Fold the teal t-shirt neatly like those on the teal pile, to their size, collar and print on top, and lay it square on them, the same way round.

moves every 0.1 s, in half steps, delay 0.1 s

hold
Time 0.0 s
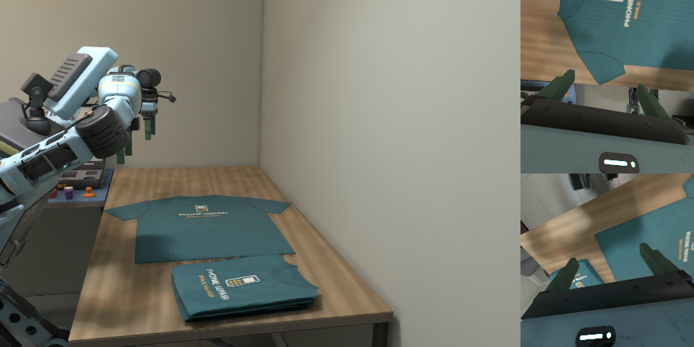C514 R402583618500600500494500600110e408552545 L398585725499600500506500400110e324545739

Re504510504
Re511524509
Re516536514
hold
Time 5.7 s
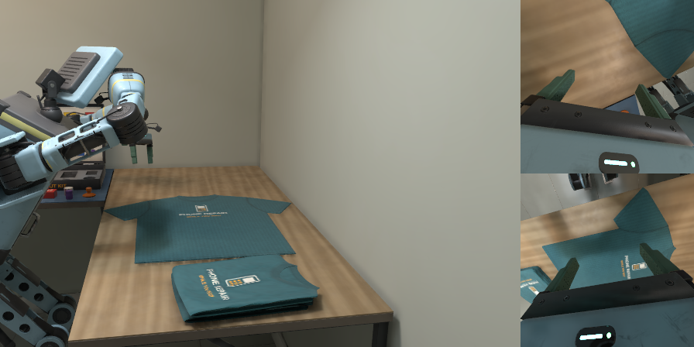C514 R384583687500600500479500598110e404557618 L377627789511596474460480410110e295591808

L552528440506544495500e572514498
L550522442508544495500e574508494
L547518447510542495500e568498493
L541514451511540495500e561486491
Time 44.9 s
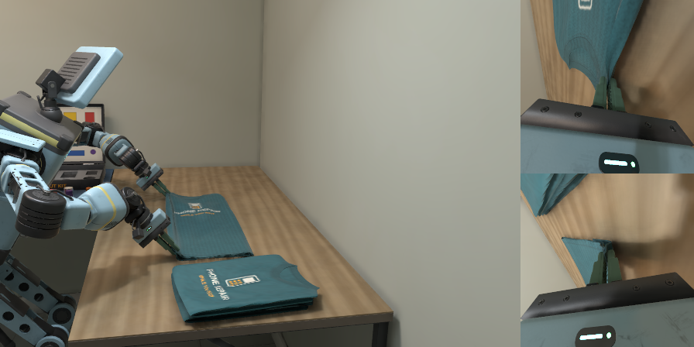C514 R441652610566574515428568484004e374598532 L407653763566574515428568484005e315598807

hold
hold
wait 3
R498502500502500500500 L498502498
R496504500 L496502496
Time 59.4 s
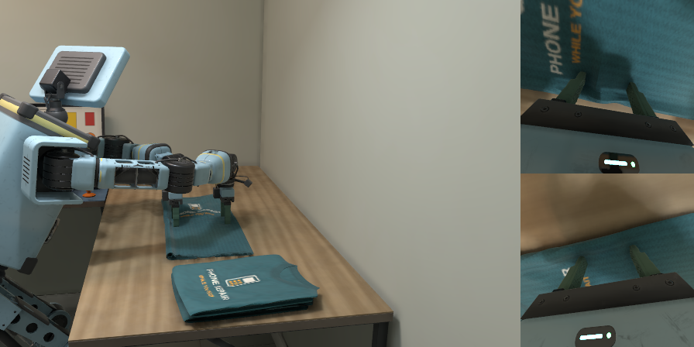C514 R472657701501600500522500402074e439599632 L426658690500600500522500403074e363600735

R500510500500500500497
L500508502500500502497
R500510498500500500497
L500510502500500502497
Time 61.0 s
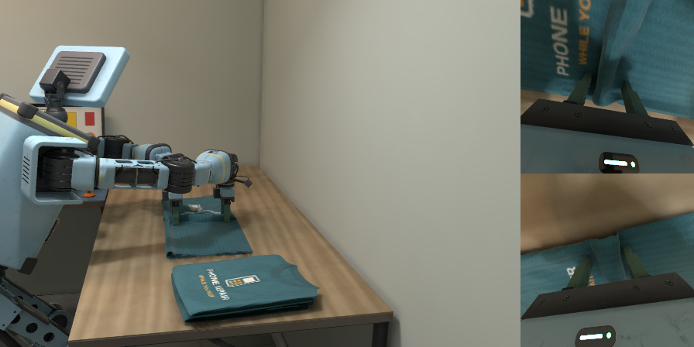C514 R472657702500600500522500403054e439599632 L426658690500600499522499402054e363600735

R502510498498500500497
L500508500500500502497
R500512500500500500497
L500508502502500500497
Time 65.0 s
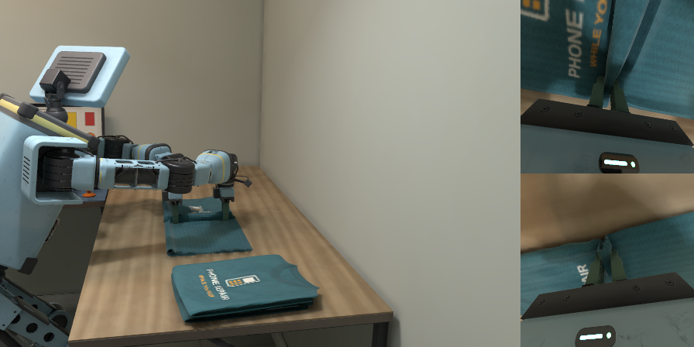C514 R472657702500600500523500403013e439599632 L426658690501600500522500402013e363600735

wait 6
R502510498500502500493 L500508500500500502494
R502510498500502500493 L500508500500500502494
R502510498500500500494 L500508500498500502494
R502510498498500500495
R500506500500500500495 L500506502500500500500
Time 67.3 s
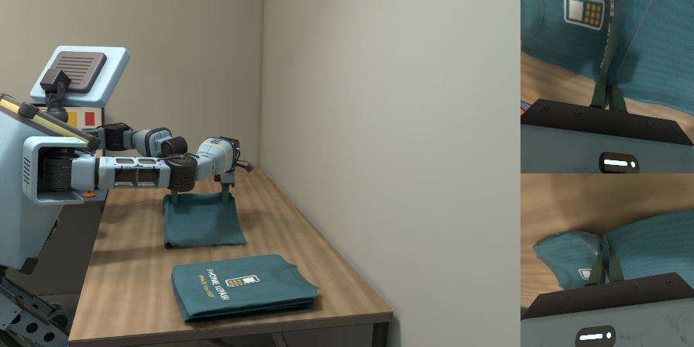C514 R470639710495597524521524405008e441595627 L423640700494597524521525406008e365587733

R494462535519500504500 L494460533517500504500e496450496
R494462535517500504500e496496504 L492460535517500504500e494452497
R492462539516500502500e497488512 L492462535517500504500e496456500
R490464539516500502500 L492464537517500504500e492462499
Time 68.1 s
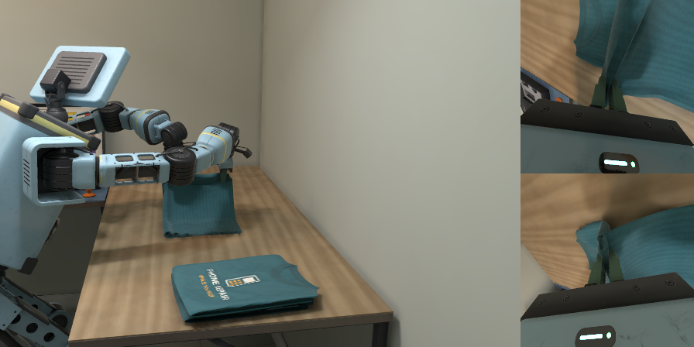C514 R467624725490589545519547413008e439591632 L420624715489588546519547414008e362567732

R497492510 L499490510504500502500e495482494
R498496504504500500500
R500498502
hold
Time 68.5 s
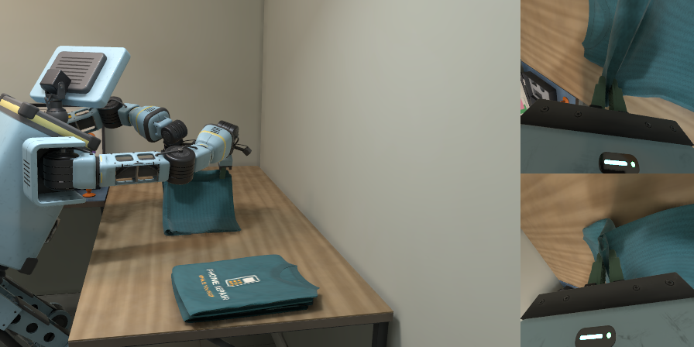C514 R466622728490587549519550415008e439590633 L420622718488587549518550415008e361563731

hold
hold
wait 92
R500498502500500502500 L498498502502500498500
R499494506502500502500 L498496504504502498500
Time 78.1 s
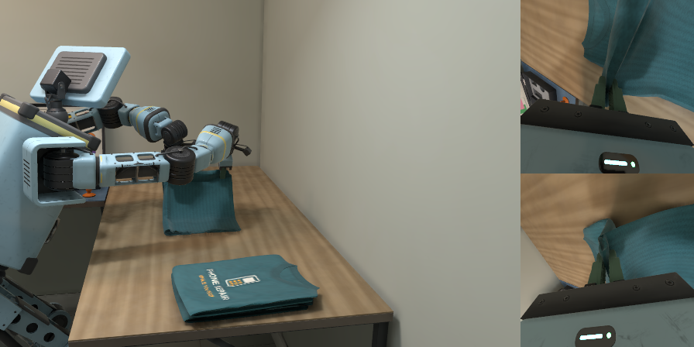C514 R466622728489586549518550416008e439591633 L420622718488587549518550415008e361564731

R497490510504500502500 L497494508
R497488512506500501500 L497490512506500501500
R496484519508500501500 L496484519508498501500
R496482523510500501500 L494480521510498501500
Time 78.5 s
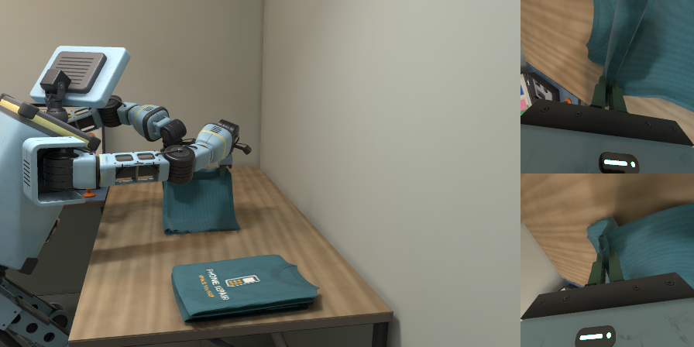C514 R466620730488585552518553417008e438590634 L419621720489585552518553417008e361562732

R495476527512498503500 L493476525512500503500
R493472529514498502500 L493472527513500505500e491474493
R494468533514500502500 L493468531515500504500e489462487
R494466533515500504500 L491464531516500502500e489464489
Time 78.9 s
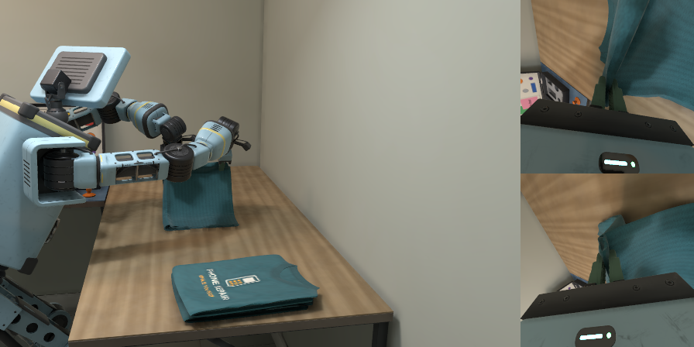C514 R465615736486580559518560422008e437589637 L418615725487580559518560422008e359559732

R493464531517500504500 L491464529514500502500e489474495
R493466529516500502500 L493464529514498502500
R495464527514500502500 L493462527515498504500
R495462525514500502500 L492462523513500505500
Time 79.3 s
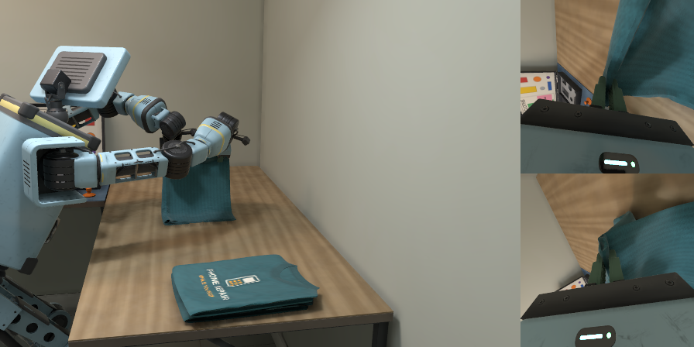C514 R463607742484573567516569429008e435588640 L416608732485572567517569430008e357553730

R494462523512500503500 L494462521512500503500
R496462519512500503500 L496462519512500503500
R498462516512502503500 L496462515512500503500
R497462512512502503500 L495462513510500503500
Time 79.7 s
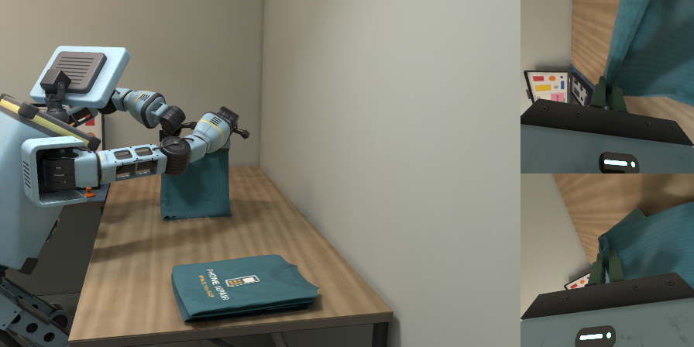C514 R462599747483566573514575436008e433585643 L415599736483566573515575436008e356550730

R497458510510500503500 L493458511510500501500
R495458511510500501500 L493458511510500501500e489476489
R495456509510502501500 L493458511510500503500
R497456506510502501500 L495456509508502503500
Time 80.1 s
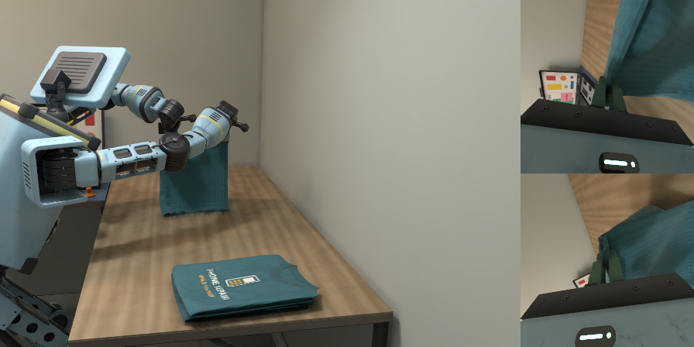C514 R461590749482560578513580441008e433583644 L414591739483560578514580442008e354546728

R497456506508502501500 L495456507508502501500
R496458504508502503500 L493458507508502501500
R496460502508504501500e501480494 L495460507508502501500
R500464500508504501500e503482492 L497462506506504501500e489482495
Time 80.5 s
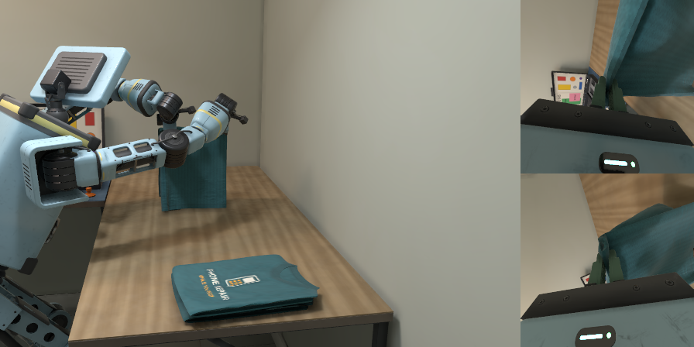C514 R460581750483555582510583446008e432580645 L412582741484555582512583446008e352542727

R502464496506506501500 L499466506506506501500e485486496
R505474493504510502500 L499470508506508503500
R503456490508514499500 L501458512506512501500
R505470487506518501500 L500468514506518501500
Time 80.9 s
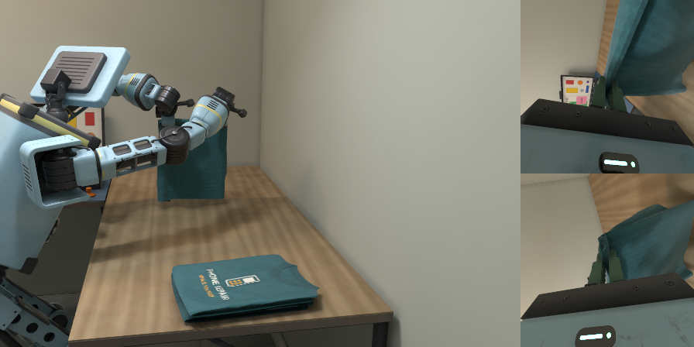C514 R460573750488552585507586449008e433577642 L413574742487551585508586449008e349538726

R508472483506520501500 L502470518506522499500
R508472483506522499500 L504470520504522500500
R508474481504524500500 L506474521504522502500
R506478481504524500500 L508480521504524502500
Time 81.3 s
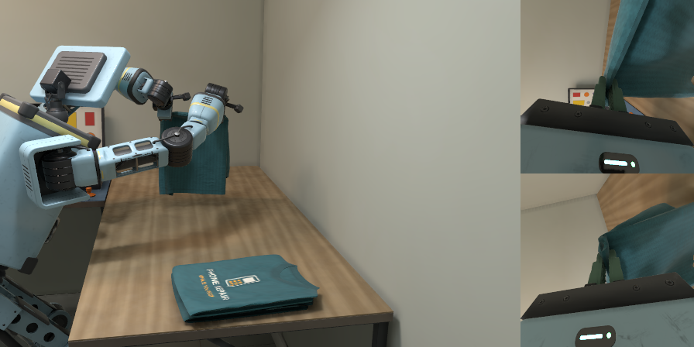C514 R462567746501548588499588452008e437577635 L413567746501549587500587451008e343533730

R506484483504524500500 L510486521504524500500
R508490483504522500500 L510490521504522500500
R508494483502522500500 L512492519504522500500
R508494483502522500500 L516492518502522500500e482510538
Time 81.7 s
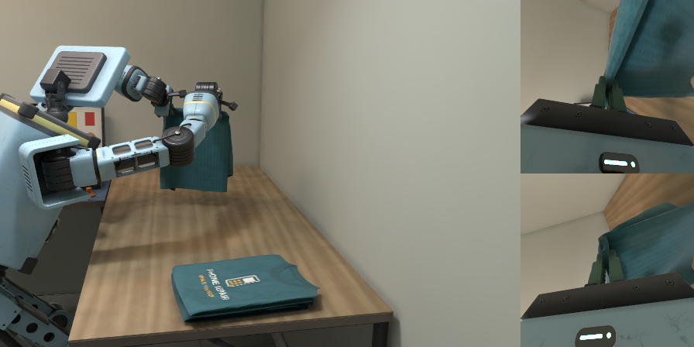C514 R463564742516546587492589454008e440575628 L415565751516546587492589455008e338531735

R510492483502524500500 L518492520502522500500e487522546
R512492483502524500500 L520496522502524500500e489526547
R512496483502524500500 L524496520504524500500e489526543
R512496483502524500500 L526494519504524500500e492528541
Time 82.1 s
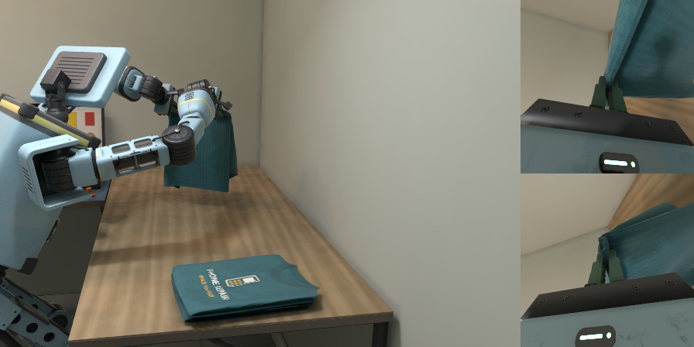C514 R465562738531545584484589458008e441573625 L420563755532545584484589458008e334534744

R514496482502526500500 L530494519502524500500e492532541
R514494482502526500500 L532494521502524500500e494534539
R514496484502526500500 L534496520502526498500e496536537
R514496482502526500500 L538496518502526498500e495536533
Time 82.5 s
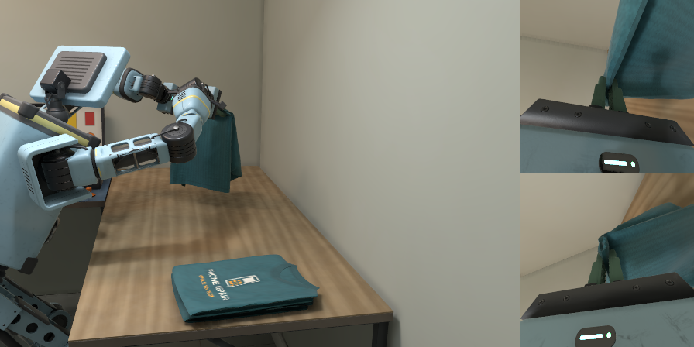C514 R468561735547544577477590463008e441571623 L427562759547543577478590463008e333541752

R514496482502526498500e494482503 L540498520502526500500e497530526
R514496484500526498500 L542498520502526500500
R515498486500526500500 L542496518502526500500
R515500486500524500500 L540498516502524500500
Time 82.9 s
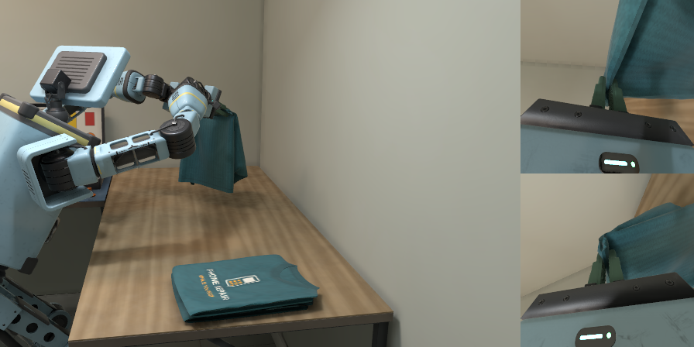C514 R471561731561543567471590468008e440568623 L435561763561542567471591469008e332548758

R513498489500522500500 L536500512500520500500
R511498489500520500500 L531500509500518500500
R507500491500516500500 L525498507500516498500
R505500493500510500500 L519498506500512498500
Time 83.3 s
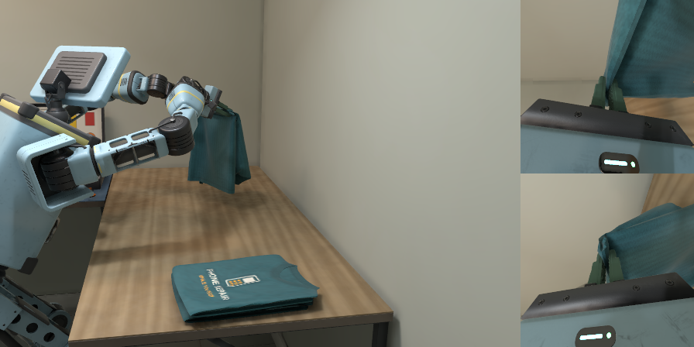C514 R474561729570543556467590473008e438566626 L443561766570542557467591473008e333551760

R504500498502508500500 L515500504500506500500
R504500498 L510500503500504500500
R502500498500502500500
hold
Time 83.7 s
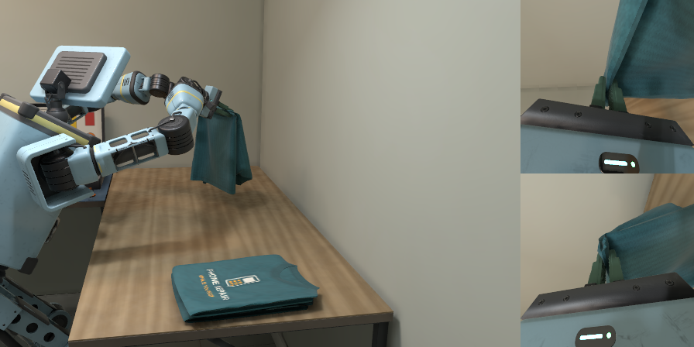C514 R475561728573543553466590475008e438566627 L446561767573542554466591475008e333552761

hold
hold
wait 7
B500499499
B499497498
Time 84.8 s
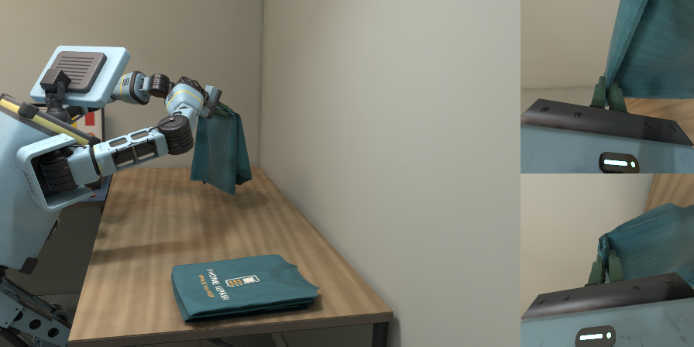C514 R474561728573543553465590474008e438566627 L446561767573542553467591475008e333552761

B498493496
B498489494
B498486492
B497484491
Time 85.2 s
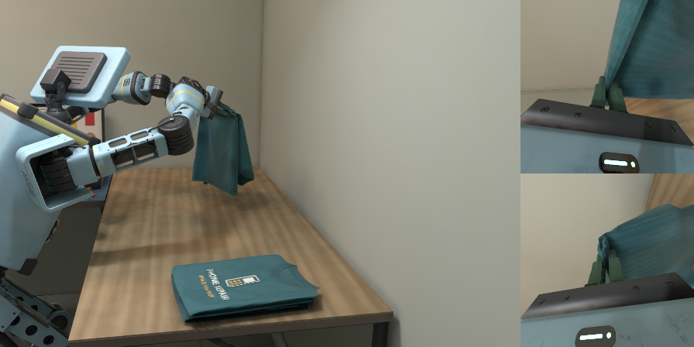C514 R476561724574543552465590475008e439566623 L448561763574542553466591475008e336552758

B496481489
B495478488
B494476486
B494473485
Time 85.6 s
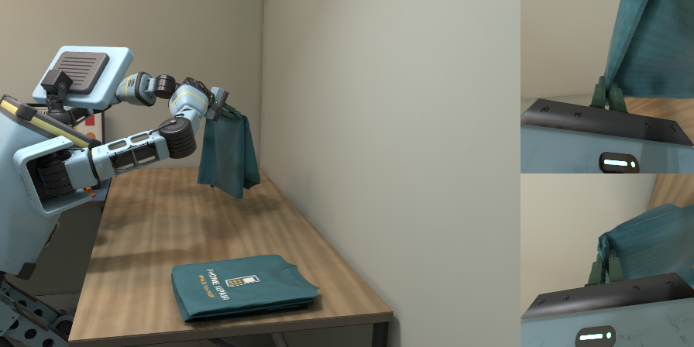C514 R483561711575543550464590476008e442566612 L455561751576542550465591476008e343552750

B494471483
B493469482
B493467481
B492465480
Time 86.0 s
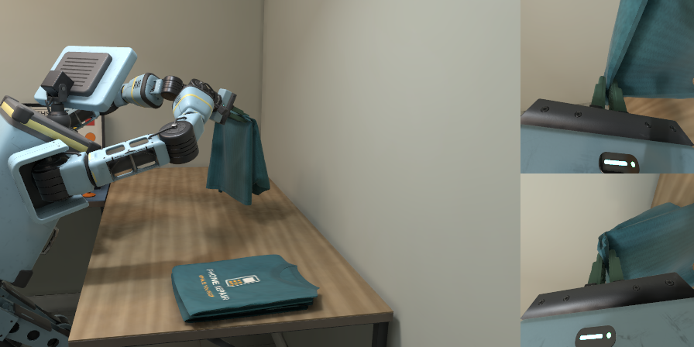C514 R491561691578543546463590478008e445566594 L466561732578542546464591478008e353552736

B492464480
B492463479
B491461478
B491461478
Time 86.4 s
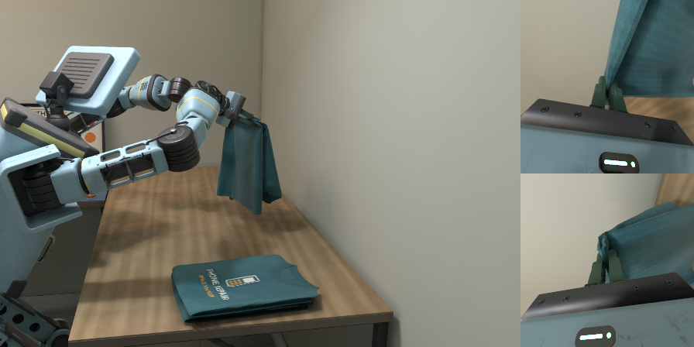C514 R500561665580543541462590480008e448566571 L477561707581542542463591480008e365552719

B491461478
B491461477
B491461477
B492461478
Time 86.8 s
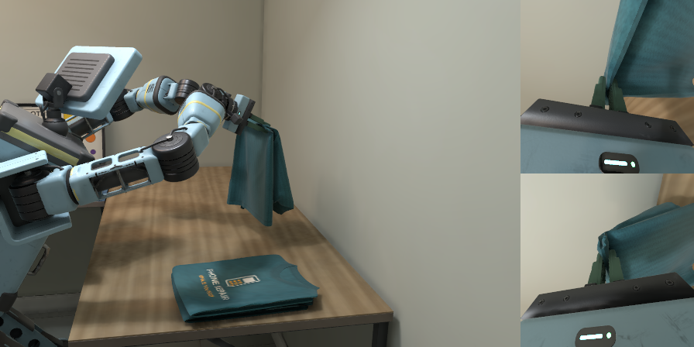C514 R508561636583543536461590483008e450566545 L488561680583542536462591483008e377552699

B492462479
B492462479
B492464479
B492465480
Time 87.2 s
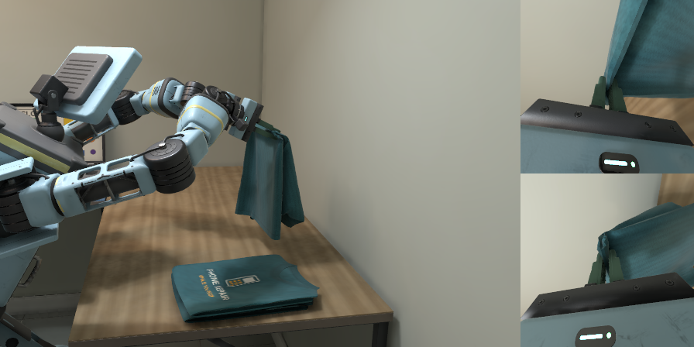C514 R514561607585543530460590485008e451566521 L498561652585542530461591485008e388552678

B492467481
B493468482
B494470483
B494473484
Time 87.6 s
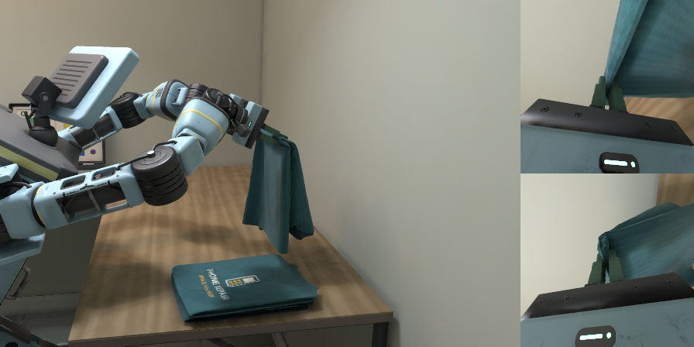C514 R518561581587543525459590488008e449566499 L504561627587542525460591488008e396552660

B494476486
B495478488
B496480489
B497483490
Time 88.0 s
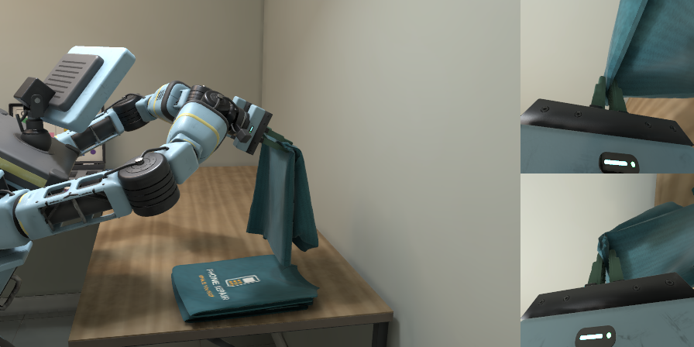C514 R520561562588543522458590490008e447566483 L507561609588542522459591489008e401552646

B497487492
B498490494
B499493496
B499496498
